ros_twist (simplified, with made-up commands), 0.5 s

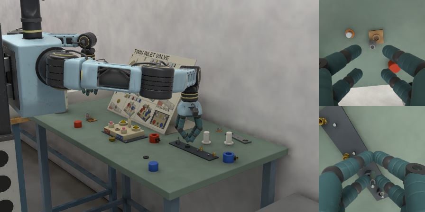R 511 -237 836, 0 0 -100, -94 34 0, 0, tips 19 -4 131, 19 8 131, -19 12 131, -19 -10 131. L 362 321 908, 0 0 -100, 0 -100 0, 26, tips 19 21 131, 19 -21 131, -19 -21 131, -19 21 131. Base. Camera -313 -1437 1354, 49 83 -27, 86 -51 -1

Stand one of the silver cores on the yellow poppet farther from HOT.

right_twist: {linear: {x: -0.049, y: 0.141, z: 0.037}, angular: {x: 0.00, y: 0.00, z: 0.00}}
right_gripper: {position: 0.000}
right_thumb: {thumb_x: 0.000, thumb_y: -0.002, thumb_z: -0.001}
right_index: {index_x: 0.000, index_y: 0.000, index_z: 0.000}
right_middle: {middle_x: 0.000, middle_y: 0.000, middle_z: 0.000}
right_ring: {ring_x: 0.000, ring_y: 0.000, ring_z: 0.000}
left_twist: {linear: {x: 0.000, y: 0.000, z: 0.000}, angular: {x: 0.00, y: 0.00, z: 0.00}}
left_gripper: {position: 0.026}
left_thumb: {thumb_x: 0.000, thumb_y: 0.000, thumb_z: 0.000}
left_index: {index_x: 0.000, index_y: 0.000, index_z: 0.000}
left_middle: {middle_x: 0.000, middle_y: 0.000, middle_z: 0.000}
left_ring: {ring_x: 0.000, ring_y: 0.000, ring_z: 0.000}
cmd_vel: {linear: {x: 0.000, y: 0.000}, angular: {z: 0.000}}
